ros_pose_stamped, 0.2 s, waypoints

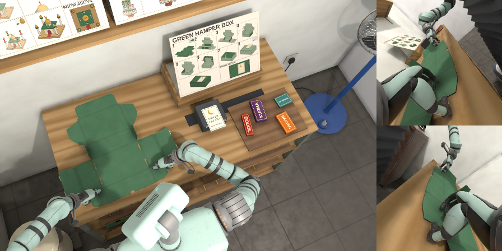R 395 -105 2, 5 16 -99, 24 96 17, 21, tips 13 15 91, 14 62 92, 5 36 62. L 387 210 2, 5 -16 -99, -31 94 -17, 21, tips 14 -15 91, 14 -61 91, 5 -36 62. Base. Camera -46 60 1604, 34 -21 -92, -40 -91 6
right_pose: {position: {x: 0.3954, y: -0.1055, z: 0.0020}, orientation: {x: 0.121, y: 0.989, z: 0.082, w: 0.014}}
right_gripper: {position: 0.0213}
right_thumb: {thumb_x: 0.0128, thumb_y: 0.0151, thumb_z: 0.0912}
right_index: {index_x: 0.0136, index_y: 0.0616, index_z: 0.0916}
right_middle: {middle_x: 0.0051, middle_y: 0.0364, middle_z: 0.0625}
left_pose: {position: {x: 0.3870, y: 0.2105, z: 0.0021}, orientation: {x: -0.158, y: 0.984, z: -0.083, w: 0.014}}
left_gripper: {position: 0.0212}
left_thumb: {thumb_x: 0.0136, thumb_y: -0.0151, thumb_z: 0.0912}
left_index: {index_x: 0.0137, index_y: -0.0614, index_z: 0.0912}
left_middle: {middle_x: 0.0052, middle_y: -0.0364, middle_z: 0.0622}
base: {forward: 0.0000, left: 0.0000, turn_left: 0.000}

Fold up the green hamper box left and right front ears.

right_pose: {position: {x: 0.3956, y: -0.1015, z: 0.0007}, orientation: {x: 0.121, y: 0.989, z: 0.085, w: 0.013}}
right_gripper: {position: 0.0196}
right_thumb: {thumb_x: 0.0148, thumb_y: 0.0166, thumb_z: 0.0916}
right_index: {index_x: 0.0135, index_y: 0.0615, index_z: 0.0916}
right_middle: {middle_x: 0.0052, middle_y: 0.0368, middle_z: 0.0619}
left_pose: {position: {x: 0.3875, y: 0.2065, z: 0.0006}, orientation: {x: -0.158, y: 0.984, z: -0.087, w: 0.013}}
left_gripper: {position: 0.0199}
left_thumb: {thumb_x: 0.0144, thumb_y: -0.0167, thumb_z: 0.0915}
left_index: {index_x: 0.0136, index_y: -0.0615, index_z: 0.0913}
left_middle: {middle_x: 0.0052, middle_y: -0.0364, middle_z: 0.0617}
